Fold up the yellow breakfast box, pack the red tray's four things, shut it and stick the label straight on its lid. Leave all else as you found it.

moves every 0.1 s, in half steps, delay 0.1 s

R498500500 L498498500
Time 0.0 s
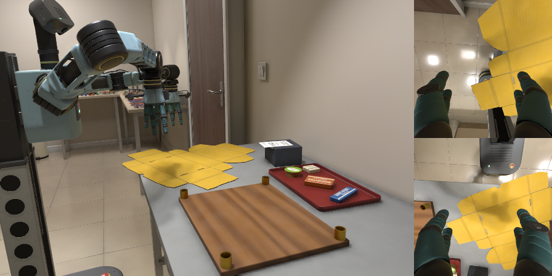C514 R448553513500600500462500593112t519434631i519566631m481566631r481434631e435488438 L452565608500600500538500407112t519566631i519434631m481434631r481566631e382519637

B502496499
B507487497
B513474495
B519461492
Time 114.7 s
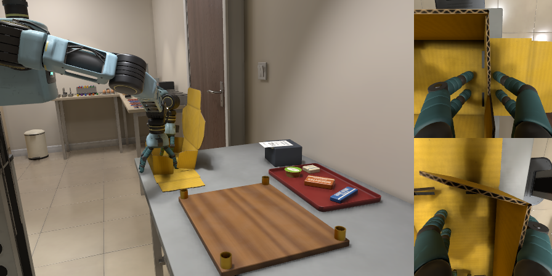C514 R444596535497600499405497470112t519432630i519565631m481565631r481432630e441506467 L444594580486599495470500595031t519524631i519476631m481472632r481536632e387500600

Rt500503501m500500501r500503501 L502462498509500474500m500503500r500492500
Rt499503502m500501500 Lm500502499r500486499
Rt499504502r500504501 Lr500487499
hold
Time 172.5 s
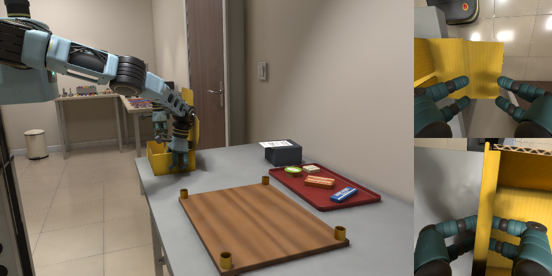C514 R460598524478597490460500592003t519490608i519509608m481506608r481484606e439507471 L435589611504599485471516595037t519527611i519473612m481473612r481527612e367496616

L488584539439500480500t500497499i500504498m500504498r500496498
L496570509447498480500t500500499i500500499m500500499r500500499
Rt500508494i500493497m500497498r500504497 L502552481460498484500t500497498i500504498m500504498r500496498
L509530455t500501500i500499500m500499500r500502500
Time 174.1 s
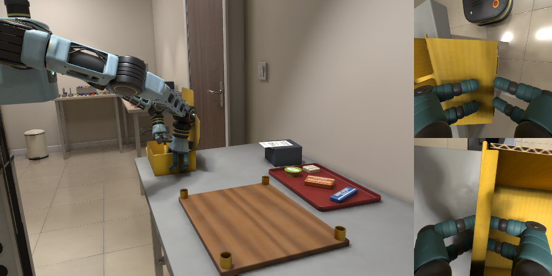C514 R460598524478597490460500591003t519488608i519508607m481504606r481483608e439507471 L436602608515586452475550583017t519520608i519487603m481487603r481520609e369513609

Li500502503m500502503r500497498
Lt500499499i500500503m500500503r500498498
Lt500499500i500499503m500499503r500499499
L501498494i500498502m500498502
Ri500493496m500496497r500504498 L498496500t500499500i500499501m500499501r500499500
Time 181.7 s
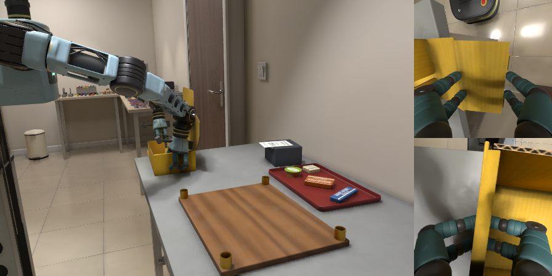C514 R460598524478597490460500592003t519489608i519509607m481504607r481483607e439508471 L437598611517590459478544587074t519545631i519455630m481458631r481545630e366509613

L504510471464502483500
Rt500508496i500494498m500498499 L507484462476502491500t500501500m500499500
L508460468485500495500
L506436478e482464524
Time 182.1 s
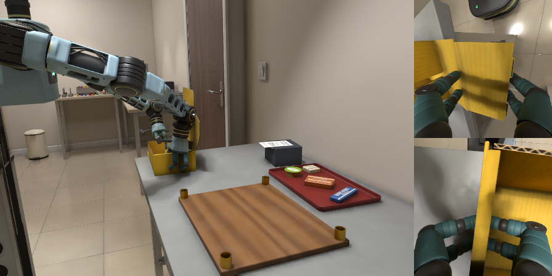C514 R460598524477597490460500592003t519489608i519509607m481504607r481483607e439508471 L437599607524579443484561578075t519546631i519454631m481454631r481547631e366514611

L503422485
L503412483500500502500t500499500
L503408483504500501500r500497500
L505408474507500503500
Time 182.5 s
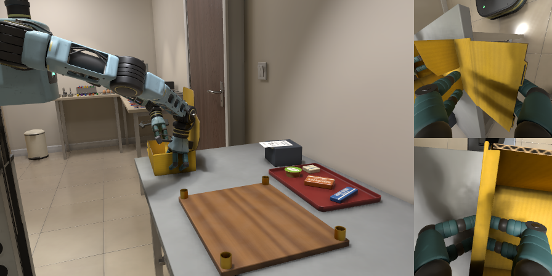C514 R460598524477597490460500592003t519489608i519509608m481505607r481483607e439508471 L438588605524578442484562577076t519546631i519454631m481454631r481547631e361506616

L506412470509500502500
L505434474r500498501
hold
hold
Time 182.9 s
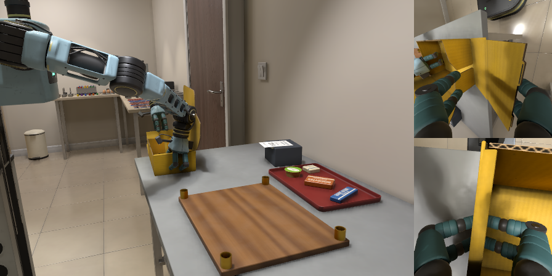C514 R460598524477597490460500592003t519489609i519509607m481505607r481483606e439508471 L439576601523580445483559579075t519546631i519454631m481454631r481545631e357500619

hold
hold
hold
R496510499 L499496496504500501500r500500499
R496512499 L501494494507500503500
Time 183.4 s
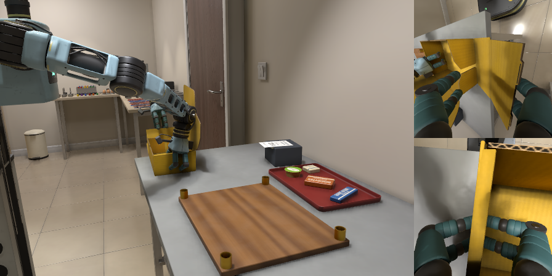C514 R460598524477597490460500592003t519489609i519509607m481505607r481483606e439508471 L439575601523580445483559579075t519546631i519454631m481454631r481545632e357499619

R496516499 L503492493509500502500
R496518499 L504492489511498504500
R496518499495500497500t500508495i500492494m500495495r500501501 L508488478520498506500e511474502
R498518498491500496500 L511486463530498508500
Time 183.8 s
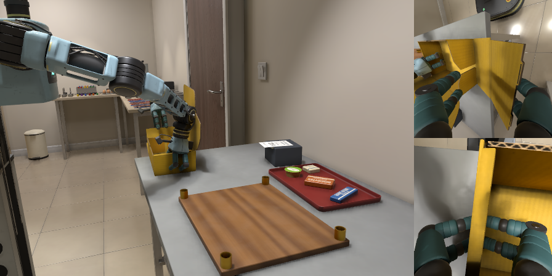C514 R460598524477597490460500592003t519489608i519508606m481505606r481484606e439508472 L439574600522583449482555582075t519546631i519454631m481454631r481545631e358498619

L516490448539498510500
L520498439545496511500r500500501
L522518436545496511500
R497514496 L522532438541496510500
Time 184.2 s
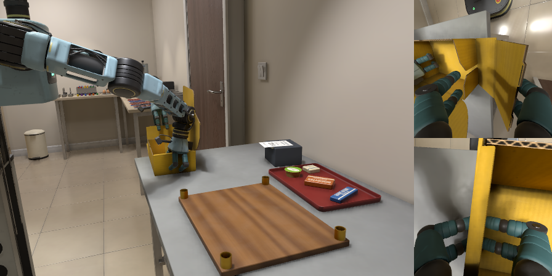C514 R460599524479597486459504591003t519489607i519508605m481504604r481483608e437509474 L441573593518593467478537590075t519546631i519454631m481454631r481547631e363492618

L516532456530498508500
L509520472517498505500r500498500
Lr500497500
L499506496
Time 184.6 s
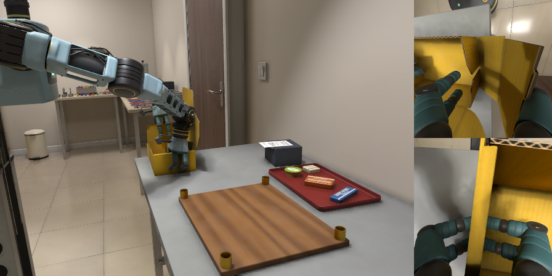C514 R460599524479597486459505591003t519489607i519508605m481504604r481483608e437509474 L444577588514597482475521595076t519547631i519454631m481454631r481548631e369492615

L492512520491500498500
L484520544483502495500r500496500
L480534561474502493500t500498501
L480544563470502492500r500498500
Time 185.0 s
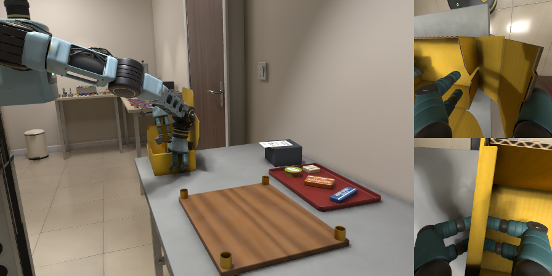C514 R460599524479597486459505591003t519489607i519508605m481504604r481483608e437509474 L443579591515596478476525594076t519546631i519454631m481454631r481545631e366494617

L486554544469502490500r500501500
L493556524472500491500e493542493
L497544507480500492500
Lr500501500
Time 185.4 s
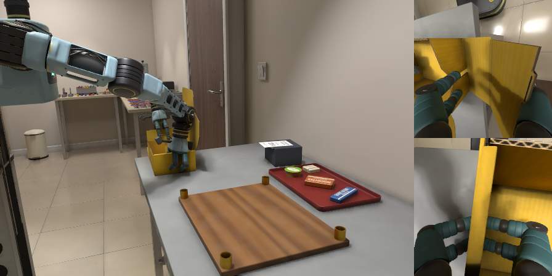C514 R460599524479597486459505591003t519489607i519508605m481504604r481483608e437509474 L440586598518591463479541589075t519546632i519454631m481454631r481545631e363500617

hold
Lt500499500
hold
hold
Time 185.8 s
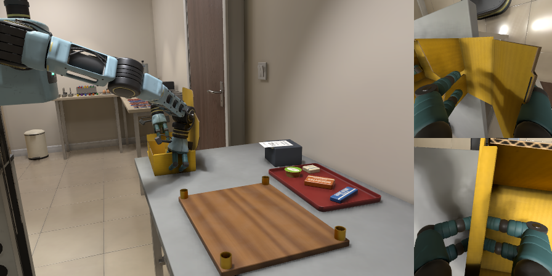C514 R460599524479597486459505591003t519489607i519508605m481504604r481483608e437509474 L440588598520589460480544588075t519545631i519454631m481454631r481546631e363501616

L503484487494500499500t500500499
L506464478489500498500
L509444465494500499500
L513432453504500501500
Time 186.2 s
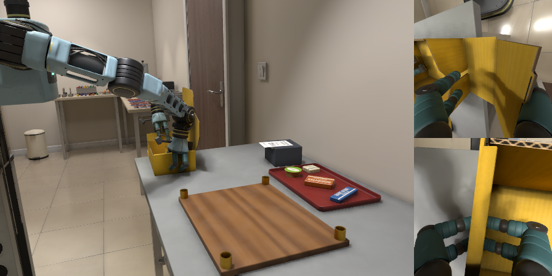C514 R460599524479597486459505591003t519489607i519508605m481504604r481483608e437509474 L441584596520588457480547586075t519546631i519454631m481454631r481546631e362500617

L516432440519498504500
L520440429531496504500e526444499
L523452422538496505500t500500501e543448489
L524464418542496504500e561454477
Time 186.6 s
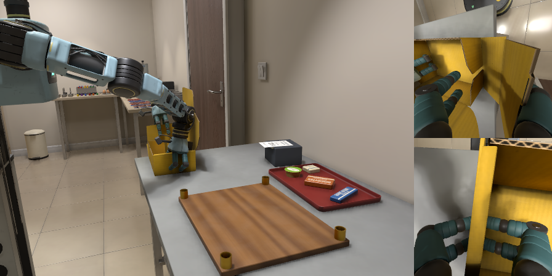C514 R460599524479597486459505591003t519489607i519508605m481504604r481483608e437509474 L443575587519593469478535591076t519546631i519454631m481454631r481547631e365493617

L524476416544496505500r500498500e573460467
L526486415544494505500e585466454
L526496417544494505500t500498500r500497500
L525502423542494504500
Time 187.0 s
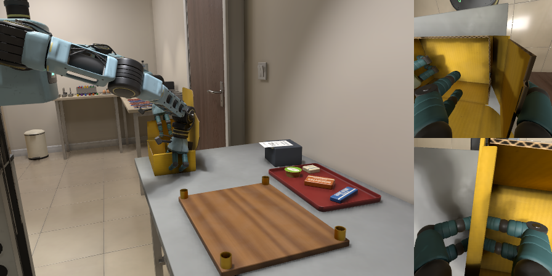C514 R460599524479597486459505591003t519489607i519508605m481504604r481483608e437509474 L447573575516598491475513596076t519547631i519454631m481454631r481547631e376487612

L519504443531496502500
hold
Lt500498500r500500501
Lr500499500
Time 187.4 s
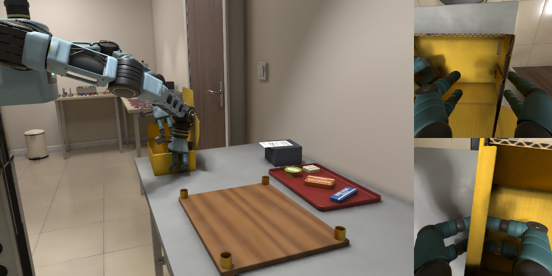C514 R460599524479597486459505591003t519489607i519508605m481504604r481483608e437509474 L449573569515599505473500596078t519548631i519454631m481454631r481547631e384486605

hold
Li500505500m500504500r500495500
L501500494498500500500t500492500i500511500m500510500r500489500
L505498483488500502500t500488500i500515499m500515499r500484500
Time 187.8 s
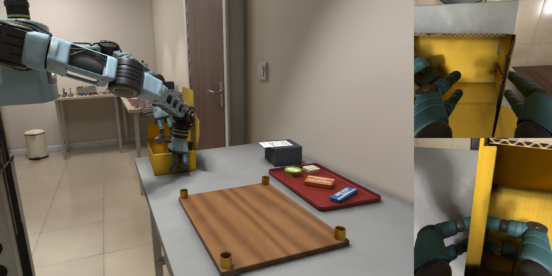C514 R460599524479597486459504591003t519489607i519508605m481504604r481483608e437509474 L449573569515599505473499596073t519548631i519458631m481457631r481546631e384486605

L509498472478502504500t500491500i500509500m500510500r500488500
L510506461469502506500t500495500i500501500m500502500r500494500
L512518459466504505500t500497501i500495501m500495501r500500501
L510520467472502504500i500493500m500493500r500501500
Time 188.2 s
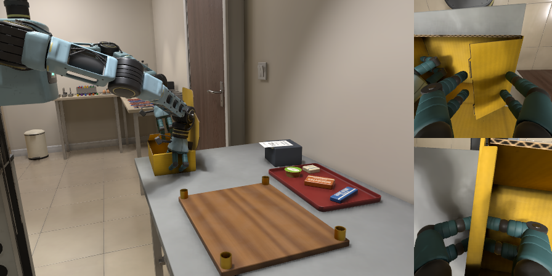C514 R460599524479597486459504591003t519489607i519508605m481504604r481483608e437509474 L450573564512599493474510596067t518548630i519465631m481465631r481539631e384488605

Li500494500m500494500r500502500
Lt500498501i500492500m500492500r500506500
L500502500496500499500i500493500r500506500
L493484526508500498500t500501500m500495500
